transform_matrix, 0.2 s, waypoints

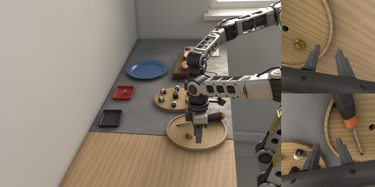R 426 155 924, 0 0 -100, -15 99 0, 35. L 391 381 932, 1 1 -100, -25 97 1, 35. Base. Camera 295 1351 1686, 25 -83 -50, -96 -25 -7
right matrix: -0.989 -0.148 -0.001 0.426 -0.148 0.989 0.000 0.155 0.001 0.000 -1.000 0.924; gripper: 0.035
left matrix: -0.968 -0.250 0.006 0.391 -0.250 0.968 0.010 0.381 -0.008 0.008 -1.000 0.932; gripper: 0.035
base: 0.000 0.000 0.000

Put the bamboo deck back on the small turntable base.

right matrix: -0.989 -0.147 -0.001 0.426 -0.147 0.989 0.000 0.155 0.001 0.000 -1.000 0.924
left matrix: -0.989 -0.150 0.001 0.392 -0.150 0.989 -0.002 0.385 -0.001 -0.002 -1.000 0.925
